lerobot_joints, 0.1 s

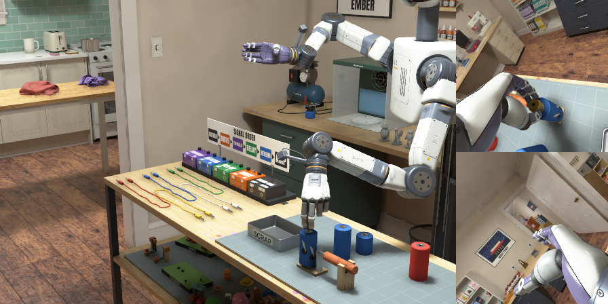R joints 122 55 -126 124 -19 -45 -151, 600 -116 567, 50 87 7, 85 -50 14, 96, tips 15 -12 123, 21 106 124, 4 106 125, -13 107 122, -28 104 102. L joints 20 22 0 96 -14 -103 64, 537 448 149, 0 0 -100, -26 -96 0, 20, tips 15 -29 124, 24 -64 125, 6 -64 125, -10 -43 56, -22 -42 51. Torso joints 809. Base. Camera 884 2024 827, -7 -96 -28, -100 8 -1
{"right_j1.pos": 122.4, "right_j2.pos": 55.0, "right_j3.pos": -125.6, "right_j4.pos": 123.7, "right_j5.pos": -19.2, "right_j6.pos": -45.1, "right_j7.pos": -150.8, "right_grip.pos": 100, "right_thumb_x.pos": 14.9, "right_thumb_y.pos": -12.0, "right_thumb_z.pos": 123.1, "right_index_x.pos": 21.1, "right_index_y.pos": 105.6, "right_index_z.pos": 124.2, "right_middle_x.pos": 3.9, "right_middle_y.pos": 106.3, "right_middle_z.pos": 125.3, "right_ring_x.pos": -12.6, "right_ring_y.pos": 106.7, "right_ring_z.pos": 121.6, "right_little_x.pos": -28.1, "right_little_y.pos": 104.4, "right_little_z.pos": 102.2, "left_j1.pos": 20.5, "left_j2.pos": 22.3, "left_j3.pos": 0.1, "left_j4.pos": 95.6, "left_j5.pos": -13.8, "left_j6.pos": -103.1, "left_j7.pos": 64.2, "left_grip.pos": 21, "left_thumb_x.pos": 15.0, "left_thumb_y.pos": -29.4, "left_thumb_z.pos": 124.0, "left_index_x.pos": 24.2, "left_index_y.pos": -64.5, "left_index_z.pos": 125.2, "left_middle_x.pos": 5.7, "left_middle_y.pos": -64.2, "left_middle_z.pos": 125.0, "left_ring_x.pos": -9.9, "left_ring_y.pos": -42.9, "left_ring_z.pos": 56.0, "left_little_x.pos": -21.8, "left_little_y.pos": -41.6, "left_little_z.pos": 50.6, "t1.pos": 808.9, "forward.pos": 0.0, "left.pos": 0.0, "turn_left.pos": 0.0}

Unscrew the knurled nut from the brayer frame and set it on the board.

{"right_j1.pos": 122.5, "right_j2.pos": 55.0, "right_j3.pos": -125.6, "right_j4.pos": 123.8, "right_j5.pos": -19.2, "right_j6.pos": -45.2, "right_j7.pos": -150.9, "right_grip.pos": 100, "right_thumb_x.pos": 14.9, "right_thumb_y.pos": -12.0, "right_thumb_z.pos": 123.1, "right_index_x.pos": 21.1, "right_index_y.pos": 105.6, "right_index_z.pos": 124.2, "right_middle_x.pos": 3.9, "right_middle_y.pos": 106.3, "right_middle_z.pos": 125.3, "right_ring_x.pos": -12.6, "right_ring_y.pos": 106.7, "right_ring_z.pos": 121.6, "right_little_x.pos": -28.1, "right_little_y.pos": 104.3, "right_little_z.pos": 102.2, "left_j1.pos": 19.5, "left_j2.pos": 23.1, "left_j3.pos": 1.2, "left_j4.pos": 98.5, "left_j5.pos": -13.1, "left_j6.pos": -104.8, "left_j7.pos": 63.2, "left_grip.pos": 5, "left_thumb_x.pos": 16.2, "left_thumb_y.pos": -43.8, "left_thumb_z.pos": 119.7, "left_index_x.pos": 22.9, "left_index_y.pos": -57.7, "left_index_z.pos": 123.2, "left_middle_x.pos": 6.3, "left_middle_y.pos": -57.7, "left_middle_z.pos": 121.9, "left_ring_x.pos": -10.0, "left_ring_y.pos": -43.1, "left_ring_z.pos": 55.9, "left_little_x.pos": -21.4, "left_little_y.pos": -41.6, "left_little_z.pos": 50.5, "t1.pos": 809.0, "forward.pos": 0.0, "left.pos": 0.0, "turn_left.pos": 0.0}
